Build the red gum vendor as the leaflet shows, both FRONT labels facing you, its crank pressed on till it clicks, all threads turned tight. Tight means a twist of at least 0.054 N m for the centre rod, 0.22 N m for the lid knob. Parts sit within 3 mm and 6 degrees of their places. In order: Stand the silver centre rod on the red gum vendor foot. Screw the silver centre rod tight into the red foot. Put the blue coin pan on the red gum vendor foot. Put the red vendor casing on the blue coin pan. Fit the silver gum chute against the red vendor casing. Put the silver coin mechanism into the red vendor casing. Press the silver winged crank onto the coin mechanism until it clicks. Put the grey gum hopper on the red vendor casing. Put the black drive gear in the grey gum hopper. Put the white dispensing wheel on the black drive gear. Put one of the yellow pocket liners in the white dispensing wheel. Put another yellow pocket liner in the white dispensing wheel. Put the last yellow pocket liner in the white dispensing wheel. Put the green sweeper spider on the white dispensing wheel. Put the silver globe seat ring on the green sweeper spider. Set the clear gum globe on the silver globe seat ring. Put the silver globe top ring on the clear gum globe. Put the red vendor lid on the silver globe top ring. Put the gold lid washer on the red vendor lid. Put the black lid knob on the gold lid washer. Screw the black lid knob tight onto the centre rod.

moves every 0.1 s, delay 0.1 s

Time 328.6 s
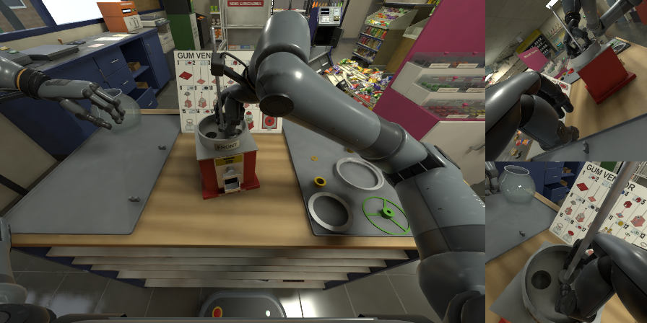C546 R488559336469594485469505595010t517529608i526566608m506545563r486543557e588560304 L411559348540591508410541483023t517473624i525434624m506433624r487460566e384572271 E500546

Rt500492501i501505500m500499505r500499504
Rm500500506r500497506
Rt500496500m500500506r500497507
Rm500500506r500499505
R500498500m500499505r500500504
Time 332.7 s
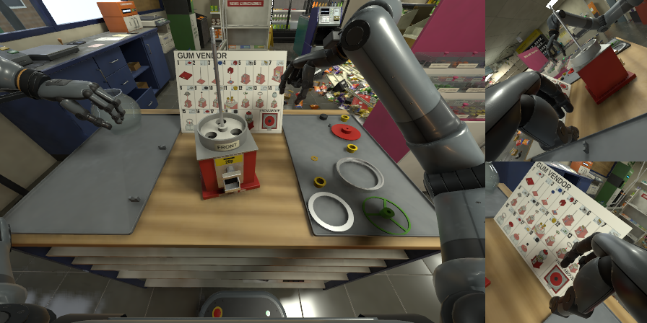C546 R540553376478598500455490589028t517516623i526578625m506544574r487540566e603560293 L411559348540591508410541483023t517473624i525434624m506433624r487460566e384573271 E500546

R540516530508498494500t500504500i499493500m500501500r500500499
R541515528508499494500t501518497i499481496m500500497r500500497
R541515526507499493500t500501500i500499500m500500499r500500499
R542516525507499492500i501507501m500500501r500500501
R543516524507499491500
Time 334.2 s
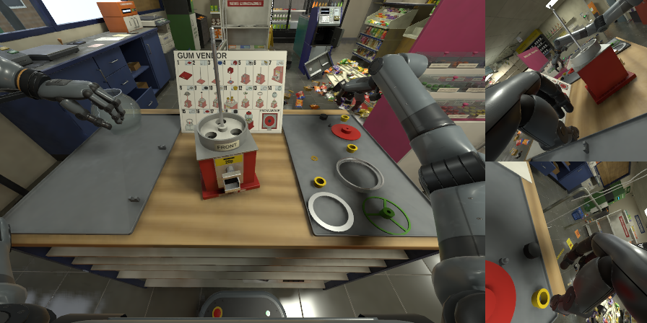C546 R613580413527591530443490581027t517516623i526576625m506544575r487540567e601559295 L411559348540591508410541483023t517473624i525434624m506433624r487460566e384573271 E500546

R513505504501500495500
R505502501
R502500500
hold
hold
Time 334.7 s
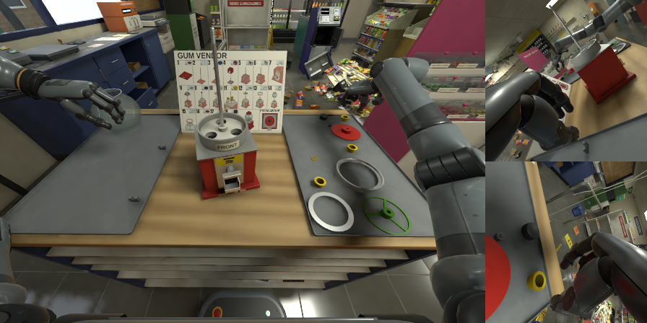C546 R619582414533589531442493581027t517516623i526576625m506544575r487540567e600558297 L411559348540591508410541483023t517473624i525434624m506433624r487460566e384573271 E500546

R498508501
R497518502
R498525502
R499526501
R499519500
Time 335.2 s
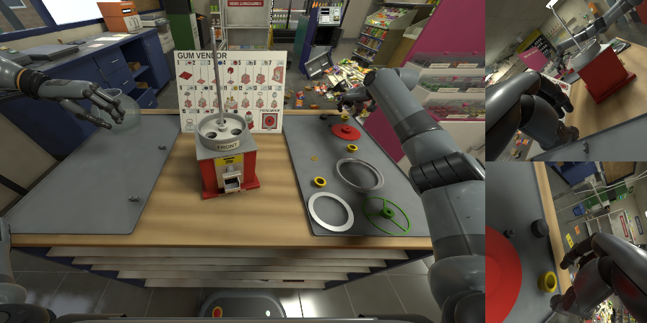C546 R618590415533589531442493581027t517516623i526576625m506544575r487540567e599561297 L411559348540591508410541483023t517473624i525434624m506433624r487460566e384573271 E500546

R500510500 L500500499
R500504500
hold
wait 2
Rt500505500i500494500
hold
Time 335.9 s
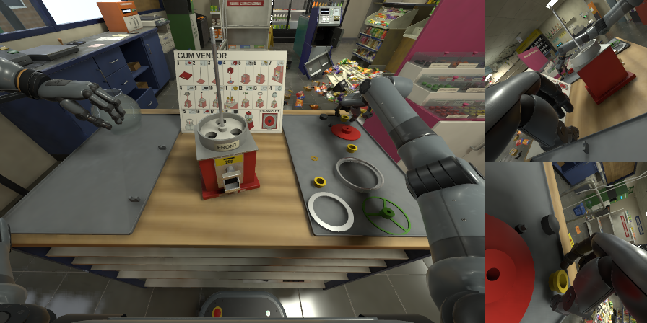C546 R618595415533589531442492581027t517516623i526576625m506544575r487540567e599563296 L411559348540591508410541483023t517473624i525434624m506433624r487460566e384573271 E500546

Rt500505500
Rt500504500i500494500
Rt500504500i500494500
Rt500504500i500494500
Rt500501500i500497499
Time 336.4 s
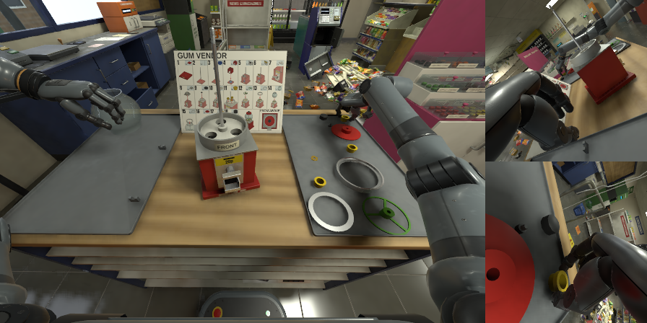C546 R618595415533589531442492581017t517522624i525568625m506544575r487540567e599563296 L411559348540591508410541483023t517473624i525434624m506433624r487460566e384573271 E500546

Rt501505499i500494498m500500499r500500499
Rt501509498i499491497m500500497r500500497
Rt501511497i499491497
Rt501512498i499490498m500500497r500500497
Rt502511498i499490497m500500497r500500497
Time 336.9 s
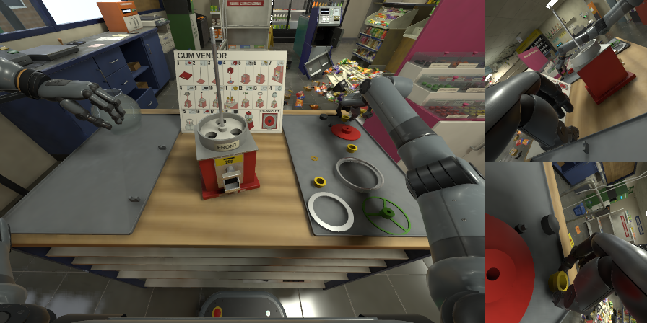C546 R618595415533589531442492581015t516523623i525566625m506544573r487540564e599563296 L411559348540591508410541483023t517473624i525434624m506433624r487460566e384573271 E500546

Rm500500497r500500497
Ri499489497m500500497r500500497
hold
R500498500m500500497r500501497
R500495500
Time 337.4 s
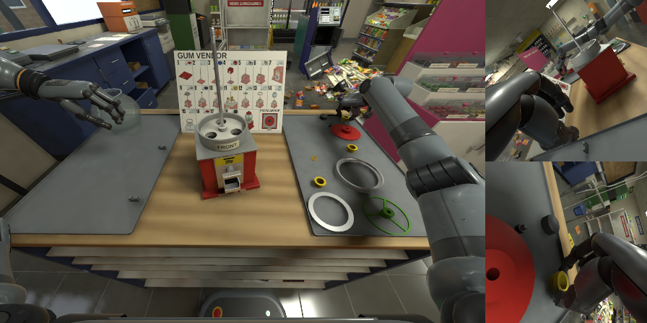C546 R618595415533589531442492581015t516524623i525566625m506544568r487540560e599563296 L411559348540591508410541483023t517473624i525434624m506433624r487460566e384573271 E500546

R500489500
R500482499t503510498m500500497r500501498
R500479499
R500482500
R500488500
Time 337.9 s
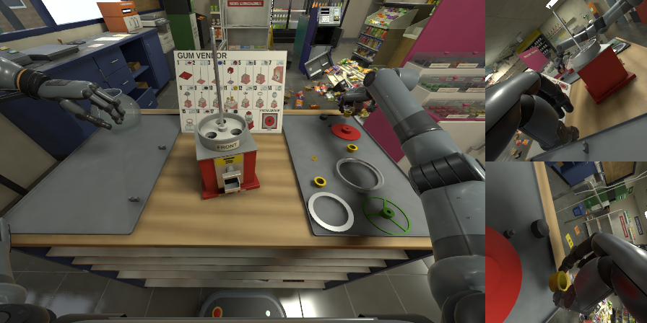C546 R618588415533589532442492581015t516524623i525566625m506544564r487542557e599560297 L411559348540591508410541483023t517473624i525434624m506433624r487460566e384573271 E500546

Re503494499
R500499500
hold
hold
R496498497500498500500
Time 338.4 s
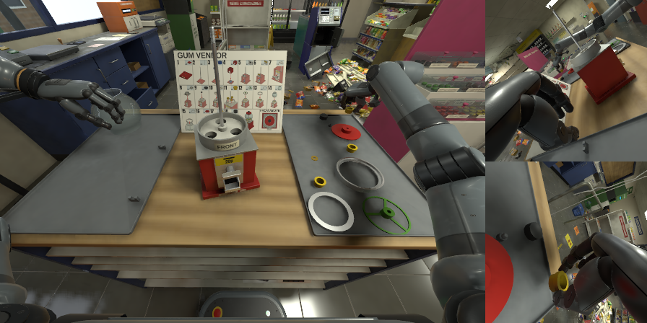C546 R618584415533589531442493581015t516524623i525566625m506544564r487542556e599558297 L411559348540591508410541483023t517473624i525434624m506433624r487460566e384573271 E500546

R492497493500496500500
R487495487500493500500
R481492482500489500500
R474489477500486501500
R469487473500483501500
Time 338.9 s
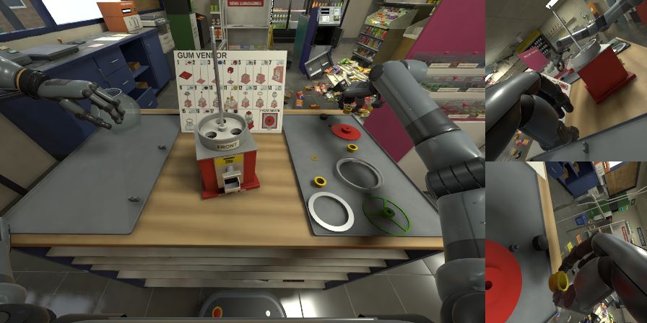C546 R612582410529589535434493574015t516524623i525566625m506544564r487542556e605560292 L411559348540591508410541483023t517473624i525434624m506433624r487460566e384572271 E500546

R467487472499482501500
R467487472499482501500
R467486472499481501500
R466486471499481501500
R467486471499482500500
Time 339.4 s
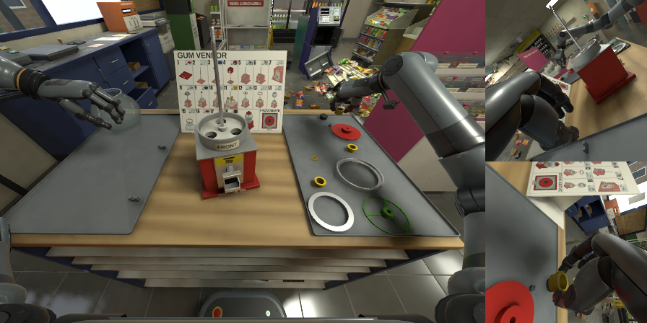C546 R594575395516589543413492548015t516524623i525566625m506544564r487542556e613562282 L411559348540591508410541483023t517473624i525434624m506433624r487460566e384572271 E500546

R467487471499481500500
R467486472499481501500
R467486472499481501500
R467486472499481501500
R467486472499482501500
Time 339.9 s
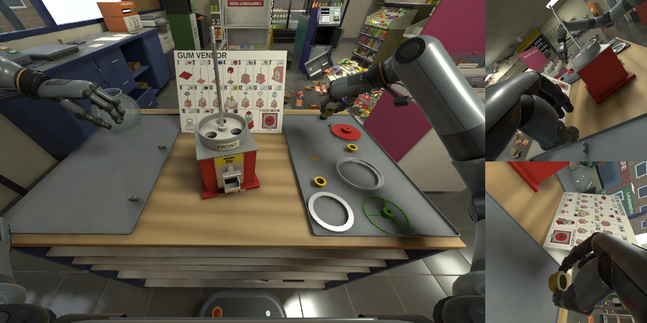C546 R575567380500589545402492516015t516524623i525566625m506544564r487542556e615562279 L411559348540591508410541483023t517473624i525434624m506433624r487460566e384573271 E500546

R467486473499482501500
R466486472499481501500t504511498m500501500r500501500
R465486472499481500500
R465486472499481500500e494496509
R466486473499481501500
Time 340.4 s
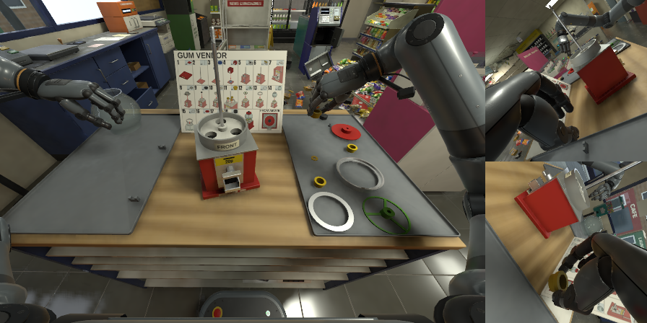C546 R555560364485589542402492481015t517523623i525566625m506545564r486543556e613562282 L411559348540591508410541483023t517473624i525434624m506433624r487460566e384573271 E500546

R467486473499482501500
R466486473500481501500
R466486473500481500500
R466486473499482500500
R467486474499482501500
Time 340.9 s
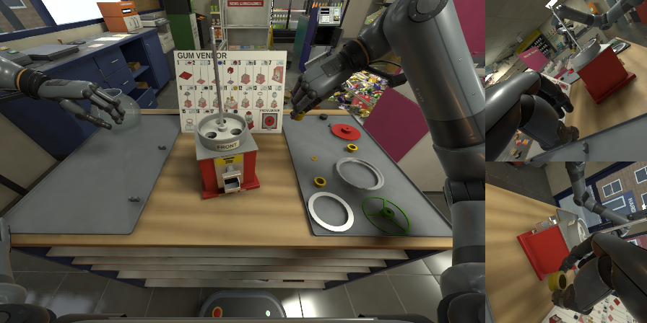C546 R536552349471589534415492448015t518523623i525566625m506545564r486543556e608561288 L411559348540591508410541483023t517473624i525434624m506433624r487460566e384573271 E500546

R467487474499482501500t501511498
R466487474499482500500
R465490478500484500500e480492517
R465493483500487501500
R464498490500491501500
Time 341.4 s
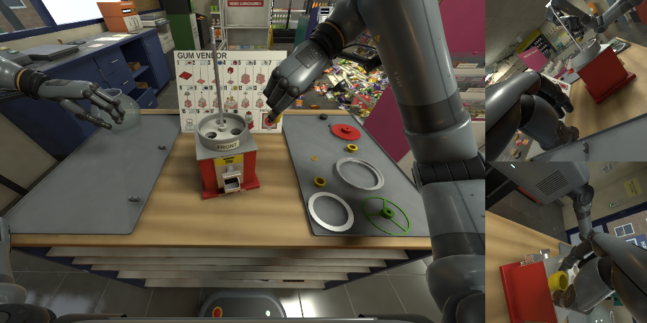C546 R517545334461590522436491423015t517524623i525566625m506545564r486543556e598558298 L411559348540591508410541483023t517473624i525434624m506433624r487460566e384573271 E500546

R464503498500494500500
R467506504
R473507506
R481505504500500501500
R489503502
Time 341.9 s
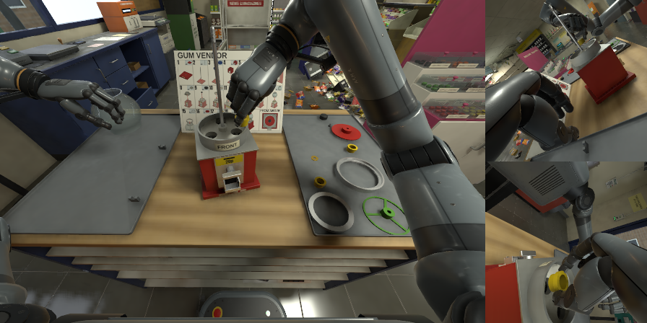C546 R499547333459590517445491417015t517524623i525566625m506545564r486543556e585557306 L411559348540591508410541483023t517473624i525434624m506433624r487460566e384573271 E500546

R496501501
R499501501
hold
hold
R501504499
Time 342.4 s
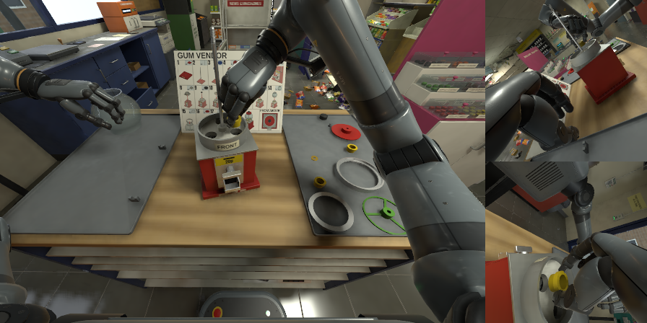C546 R495548334459589517445491417015t517524623i525566625m506545564r486543556e583557307 L411559348540591508410541483023t517473624i525434624m506433624r487460566e384573271 E500546

R503508499
R503509499501500501500
R502508498
R501505499
hold
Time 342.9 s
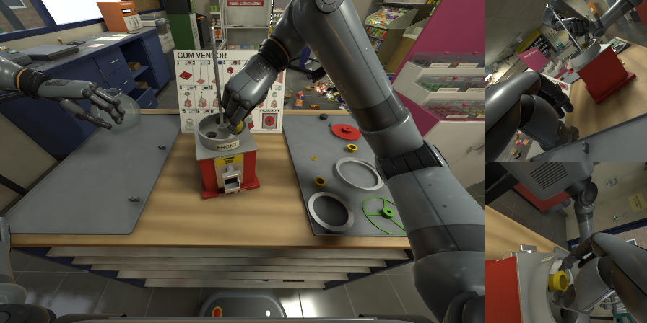C546 R496551333458589518445491417015t517524623i525566625m506545564r486543556e585560305 L411559348540591508410541483023t517473624i525434624m506433624r487460566e384573271 E500546

hold
hold
R500503499
R500506499
hold
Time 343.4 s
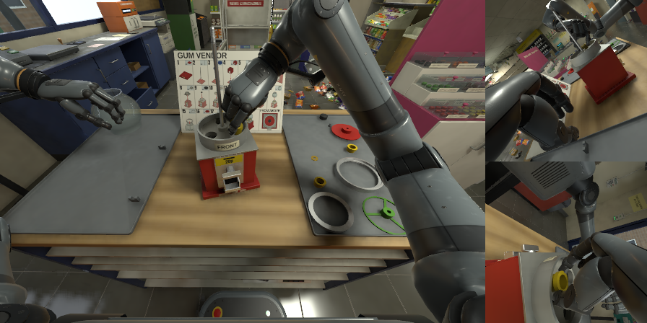C546 R496553333458589518445491417015t517524623i525566625m506545564r486543556e585560305 L411559348540591508410541483023t517473624i525434624m506433624r487460566e384573271 E500546

hold
hold
Rt501505499i499495499
Rt500501500i500499500
Rt500499500i500501500
Rt500498500i500502500
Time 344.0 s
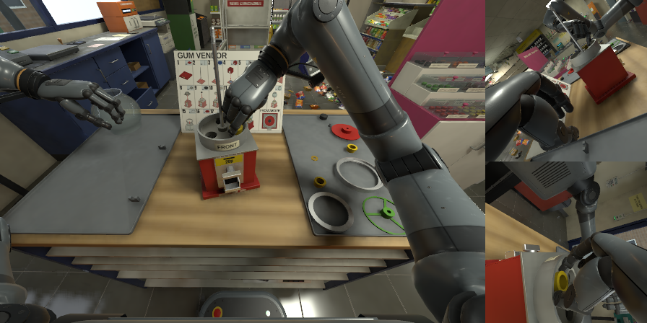C546 R496553333458589518445491417017t516523624i525566625m506545564r486543556e585561305 L411559348540591508410541483023t517473624i525434624m506433624r487460566e384573271 E500546

Rt500498500i500502500
Rt500497500i500503500
Rt501495500i501507500m500499504r500499504
Rt501494500m500499507r500497506
Ri500504500m500498508r500497507
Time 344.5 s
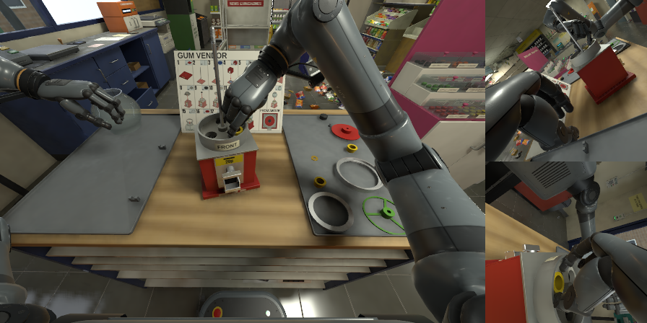C546 R496553333458589518445491417022t516520623i526572625m506544566r487542558e586561305 L411559348540591508410541483023t517473624i525434624m506433624r487460566e384573271 E500546

Rt501495500m500500506r500499506
R501498501t501495500m500500504r500500504
R501494501m500501503r500500503
R504488500t501495501
R508481497
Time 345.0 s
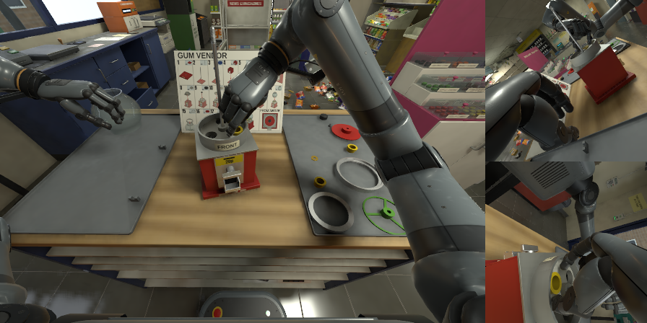C546 R496551333458589518445491417027t517516623i526575625m506544574r487540566e585560305 L411559348540591508410541483023t517473624i525434624m506433624r487460566e384573271 E500546

R517478494t500500501e510488497
R528480492t499504500
R530485491t499505500
R524491493
R514496496
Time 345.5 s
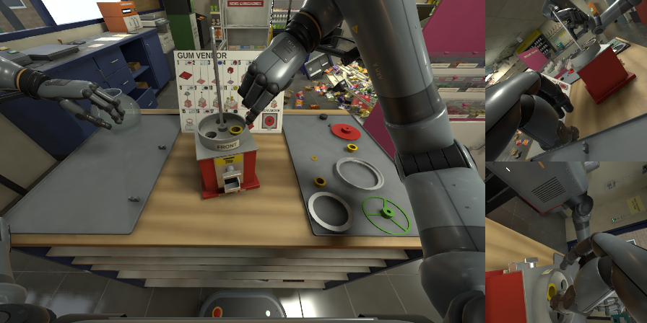C546 R508542330458589519445491417026t517517624i526575625m506544575r487540567e591556303 L411559348540591508410541483023t517473624i525434624m506433624r487460566e384573271 E500546

R505498499
hold
R500500500
hold
R502502500500501499500
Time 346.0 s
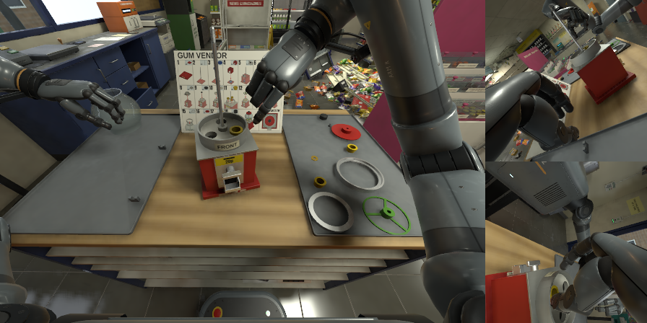C546 R511541329458589518445491417025t517518624i526575625m506544575r487540567e593556302 L411559348540591508410541483023t517473624i525434624m506433624r487460566e384573271 E500546

R505505501499502499500
R512510503497505498500t500498500i500502500
R520517505496508496500
R528524506494511494500i500501500
R534530506493513493500
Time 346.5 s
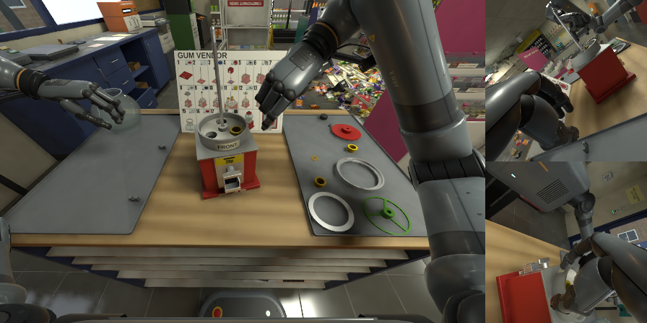C546 R518547331464592518437490423027t516517624i526576625m506544575r487540567e597558299 L411559348540591508410541483023t517473624i525434624m506433624r487460566e384573271 E500546

R536532504492514492500
R536531501492514491500e525504475
R535531499492513491500e524501474
R534531496492513491500
R535531493491513490500
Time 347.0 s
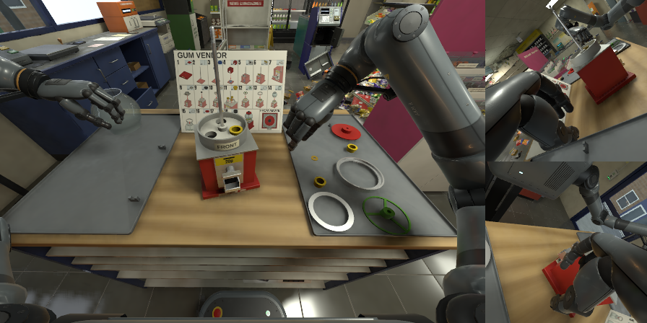C546 R538565332482598510418491444027t516516624i526576625m506544575r487540567e611562285 L411559348540591508410541483023t517473624i525434624m506433624r487460566e384573271 E500546

R535530491491513490500
R533527489492512490500
R528523489493509491500
R520517491494507493500
R512511495496505496500
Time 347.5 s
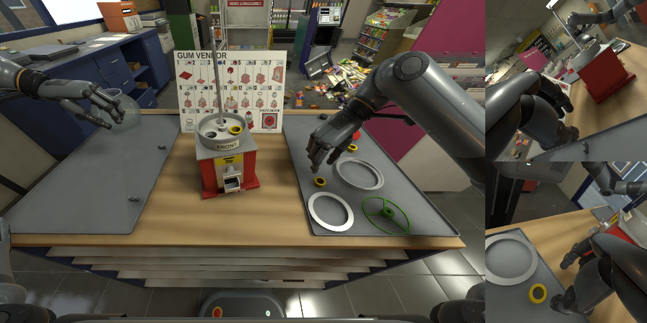C546 R556580326501600497407499464027t516516624i526576625m506544575r487540567e620562271 L411559348540591508410541483023t517473624i525434624m506433624r487460566e384573271 E500546

R507506497498502498500
hold
hold
hold
R499508501
R499518501
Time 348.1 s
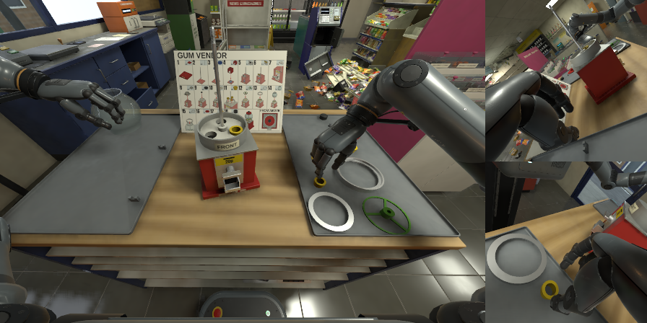C546 R558582325503600494406501467027t516516624i526576625m506544575r487540567e622561268 L411559348540591508410541483023t517473624i525434624m506433624r487460566e384573271 E500546

R499525501
R499527501
R499520500
R500510500e501500498
R500504500
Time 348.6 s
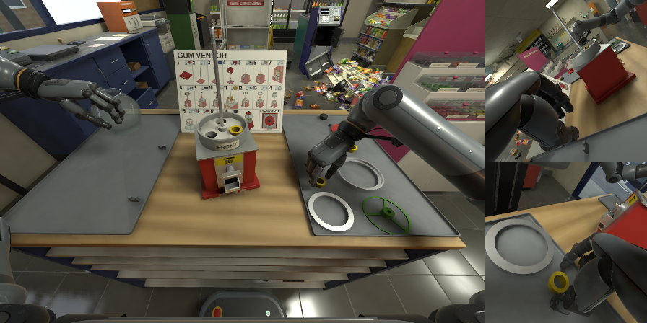C546 R558594325503600494406501467027t516516624i526576625m506544575r487540567e622566266 L411559348540591508410541483023t517473624i525434624m506433624r487460566e384573271 E500546

hold
hold
hold
Rt500507500i499494500
hold
Ri499494500
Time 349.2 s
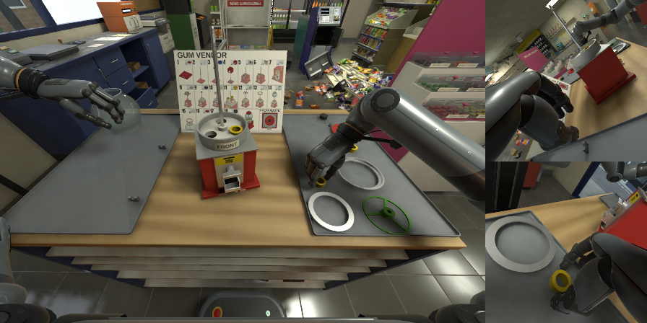C546 R558595325503600494406501467023t516519624i526573625m506544575r487540567e622565266 L411559348540591508410541483023t517473624i525434624m506433624r487460566e384572271 E500546

Rt500506499i499494499
Rt500506499i499494499
Rt501504499i500496499
Rt501507498i499493498m500500498r500500498
Rt502511497i499489497m500500497r500500497
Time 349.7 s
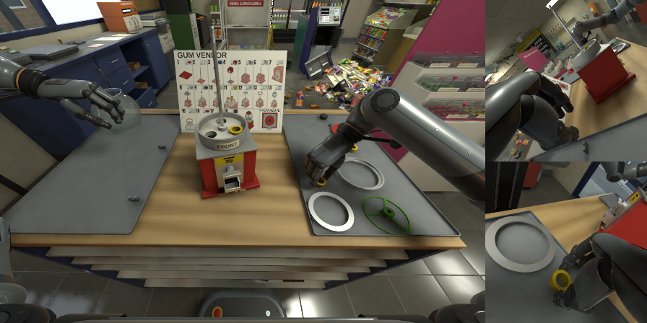C546 R558595325503600494406501467016t516524624i526569625m506544575r487540567e622565266 L411559348540591508410541483023t517473624i525434624m506433624r487460566e384572271 E500546

hold
Rm500500497r500500497
Rt502510498m500500497r500500497
Rm500500497
Rm500500497r500500497
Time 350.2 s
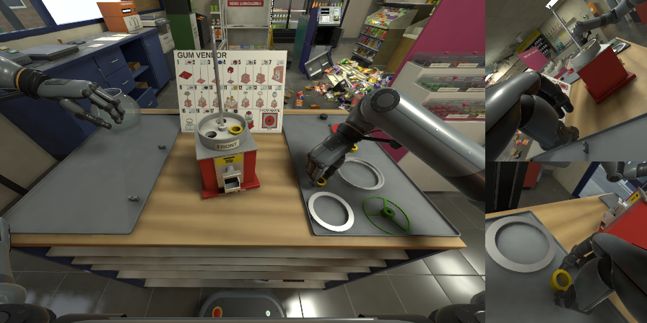C546 R558595325503600494406501467015t516525623i525568625m506544570r487540562e622565266 L411559348540591508410541483023t517473624i525434624m506433624r487460566e384572271 E500546

R500498500
R500495500m500500497r500501497
R500490500
R500482500m500500497r500501498
R500479500
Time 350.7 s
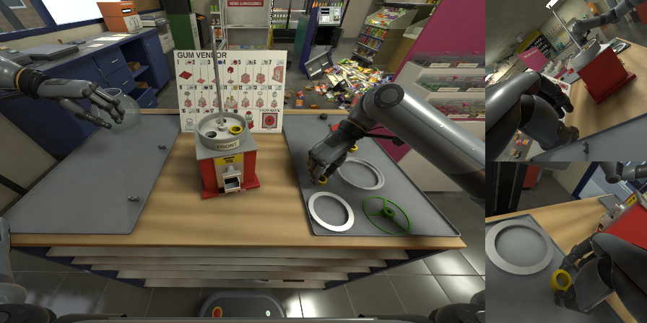C546 R558592325503600494406501467015t516525623i525568625m506544566r487541558e622564266 L411559348540591508410541483023t517473624i525434624m506433624r487460566e384572271 E500546

R500482500
R500488500t503510498m500501499r500501499
hold
hold
hold
